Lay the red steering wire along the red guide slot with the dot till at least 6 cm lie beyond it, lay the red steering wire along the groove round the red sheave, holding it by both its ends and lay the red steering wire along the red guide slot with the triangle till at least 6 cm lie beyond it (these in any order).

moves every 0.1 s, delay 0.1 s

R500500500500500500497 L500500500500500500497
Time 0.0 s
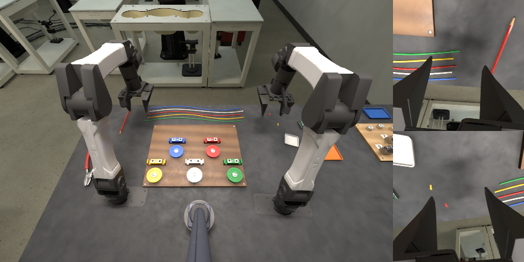C554 R582633365498600499400499507075 L435635374502600499400502505075

R497500502504503500500 L500500501503496500500
R492500505510508501489 L500500503507489499492
R487503510512514502500 L500503507508481499500
R482505517511522503492 L499505512507472499491
R478505527509528503500 L498505520506464499500
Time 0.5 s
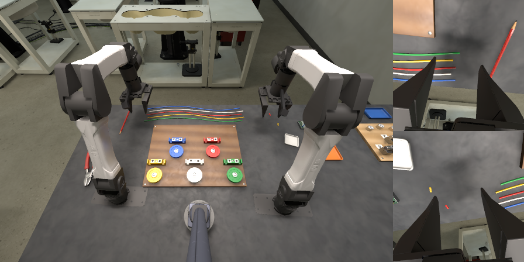C554 R581635364498600501401498512057 L435637373502600500400502499056

R474509533506532504492 L498508525504458500492
R472512533503535504500 L498511526502454500500
R472516534501537504492 L499514527500451501492
R473518533500539503500 L500517526499450501500
R474517530499540502492 L500518522498449501492
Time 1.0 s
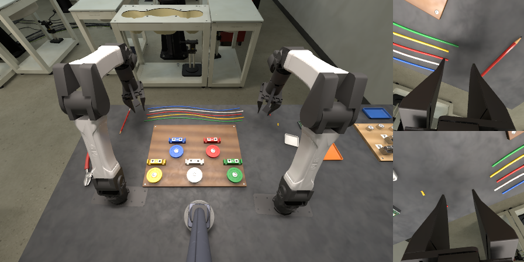C554 R574637372498600506410495543040 L435639379501600503409502458040

R475515530500540501500 L500518519498449502500
R477514530500540500492 L500519517498449502492
R477514530500540499500 L500519516499449502500
R477515530500541499495 L499518514499449502495
R477517530499541499500 L499517513500449501500
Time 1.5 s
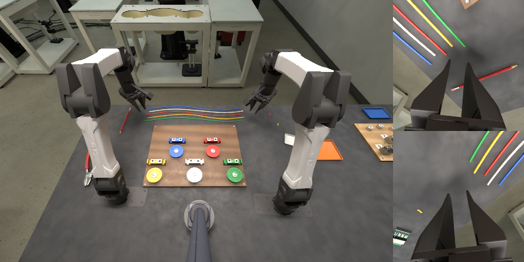C554 R566641380498600504434496575019 L436643384501600501442501419019

R477519530499541499500 L498513515501448501500
R479521529499540499500 L499510518503450501500
R480523528499538499500 L500508520504451502500
R482523524499535498500 L500508519505456502500
R485522520499530498500 L501508516504462502500
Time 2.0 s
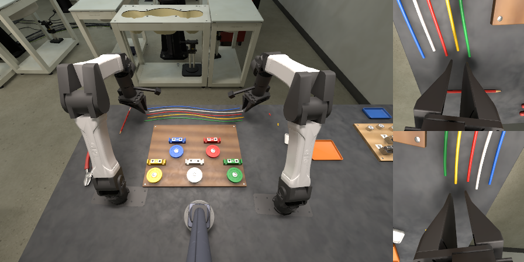C554 R559647386500600502469498595019 L437648387500600499489499401019

R489518517500523498500 L500506513504471502500
R493513513
hold
hold
R499508508501504499500 L501498504503495501500
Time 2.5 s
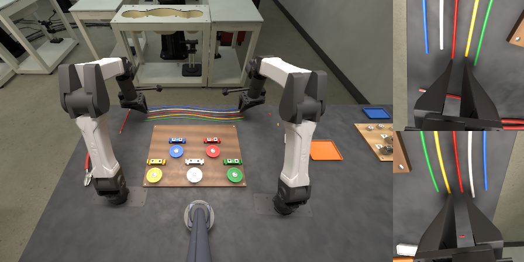C554 R556650389500600500490500599019 L437651390500600500516500401019

R497512507501503499500 L503504505502494500500
R496518506501503499500 L506512506502492500500
R494525504500503499500 L510519507501491499500
R493531500498502499500 L513524506500491498500
R494533497 L513525505
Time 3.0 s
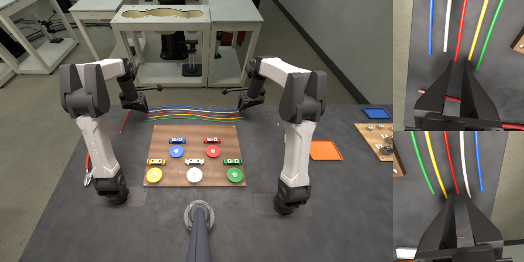C554 R555651391500600502493498600019 L438653391500600501522501403019

R495532496496501498500 L511524502
R497527498 L508523500498497498500
R498523499 L506520497
R499522498 L505519497498499499500
R500523497497501498497 L505519495497499499497
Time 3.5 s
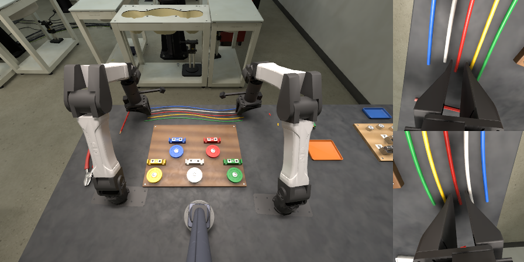C554 R554657390500600500493500600019 L440657392500600501526501403019

R501524495 L504521493496499499497
R502522495496500498494 L504521492495499499494
R502518495497500498500 L503519492
R501514496498500498496 L503516493496499499496
R501512496
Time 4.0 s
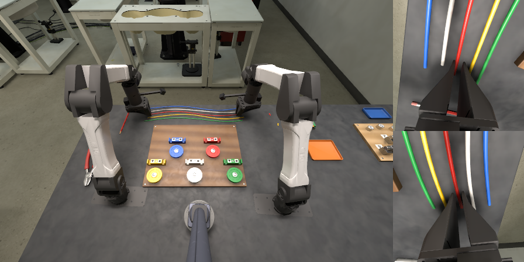C554 R554659389501600499493501600006 L440659392500600501526501404005

R501510499500500498494 L504515491496500499495
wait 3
R500499499501497498500 L502504490496503501500
R499486499502494497500 L500491490498507503500
R498467499505489497500 L501470492501513504500
R498447498507484497500 L502449494505520505500
R497430497511479498500 L506430497508526506500
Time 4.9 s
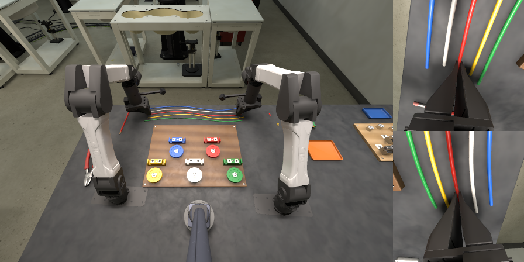C554 R554659389501600499491501600004 L440659391500600501525501403003

R497417495514475498500 L511416501513531506500
R496416489516472498500 L519414497514535506500
R495424480514469497500 L526423486512539507500
R492436472512467496500 L532434474509540508500
R489446467510466496500 L536442468507541509500
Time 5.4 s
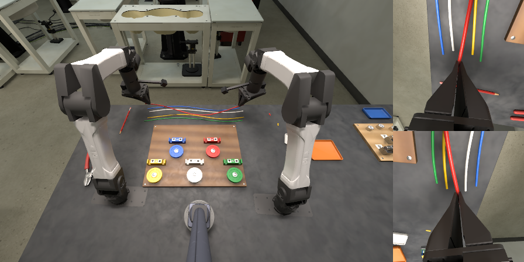C554 R553638388502599512469489595004 L444637392496599514495514401003

R487452465510466496500 L540448464508541509500
R485457463509466496500 L543452464509541509500
R484463461508466497500 L547455464511541509500
R483469462507465497500 L550459465512540509500
R481476463507465497500 L552464467512540509500
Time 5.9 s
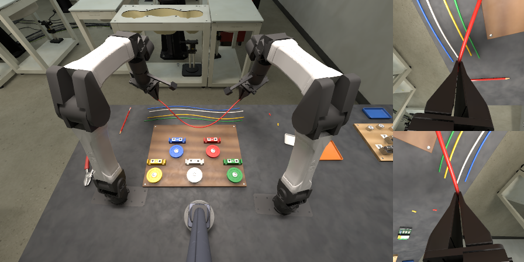C554 R548622379498597525438479576004 L460622382497597524452520415003

R480482464507465497500 L553471469511539509500
R479487464508466498500 L555479470510538509500
R478491466510467499500 L556488471508536509500
R479496469512469500500 L557500472507534509500
R480502473512472501500 L556513475506530509500
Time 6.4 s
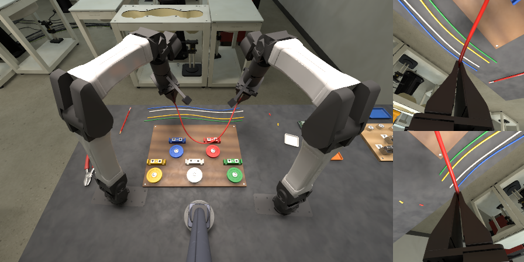C554 R542617367493595529415479548004 L481615370502594534418521447003

R481509480512477501500 L548525481504524509500
R484515489510482501500 L539533491504519507500
R488521499507487501500 L526535501
R492523509 L514533507503507503500
R494517517 L508525512502504501500
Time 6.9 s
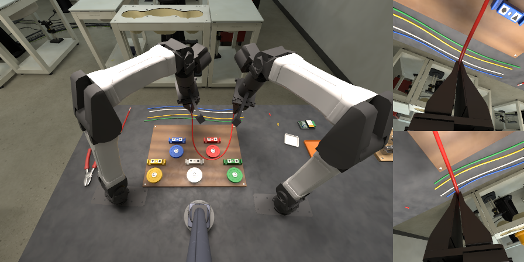C554 R538621358487594533406478525004 L498620360506593535405516474003

R494511521 L507518515501502499500
R494506519
hold
R496505511501499502500 L503508507500501499500
hold
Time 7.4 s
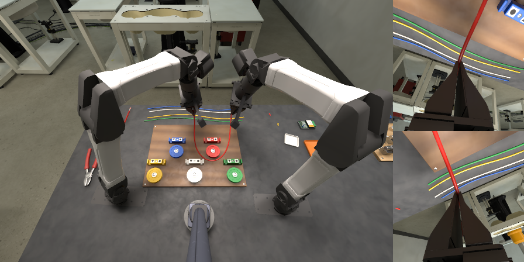C554 R537626361486592536405477521004 L499625362507593536404516477003

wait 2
R497500506 L502508503
R499500505 L503512502499500501500
R502501503502498502500 L504517502498499502500
R505503502 L506521502
R507506501 L508523504499498502500
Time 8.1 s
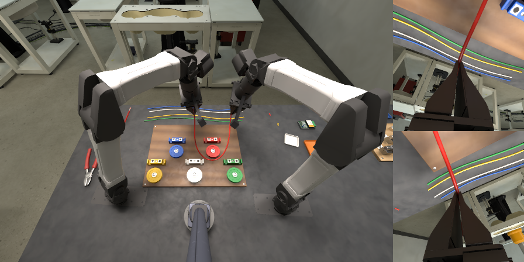C554 R537626362485592536405477521004 L500625363507593537404517477003

R506508504 L509519508499499501500
R503507509501498502500 L509513513501500499500
R500502517503499501500 L507506519503500499500
R498502523504500500500 L506500525506499500500
R495505524505502498500 L508497527509499501500
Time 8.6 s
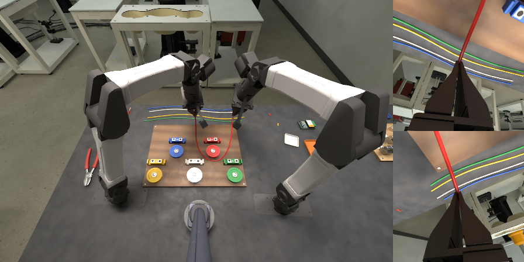C554 R540628363486592536405477520004 L501630364506593535404515476003

R492507524507503497500 L510495529512498502500
R487508522509504496500 L512498525514498503500
R482509519510503496500 L514504521514499503500
R476511520508498499500 L519508522511504501500
R474513524506492503500 L525511525508509497500
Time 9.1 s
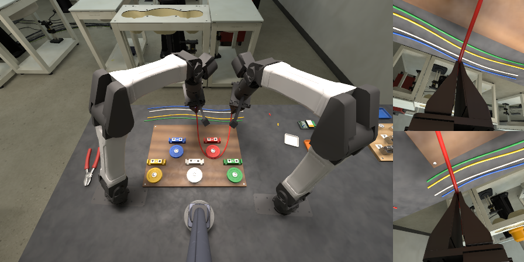C554 R538630367489591540404480521004 L502629368503591542404514477003

R475516528503487507500 L528516528503515494500
R474515531501481511500 L530520529499520490500
R470513531500477515500 L533519529497523486500
R470510531499477517500 L532517529496524483500
R474509528499479517500 L530512528496522483500
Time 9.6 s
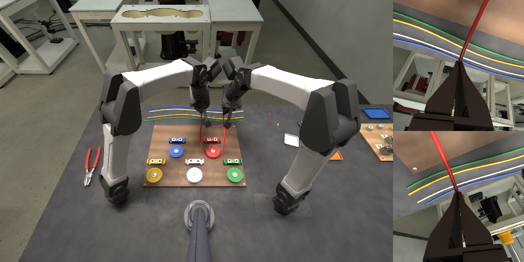C554 R531637372481591537403476510004 L508636374511590542402517489003

R478507526499482516500 L528508529498519484500
R483503525500486513500 L524503529500515486500
R488498525502489511500 L517499527501511488500
R490496524 L512498524501507491500
R492496520 L508499519
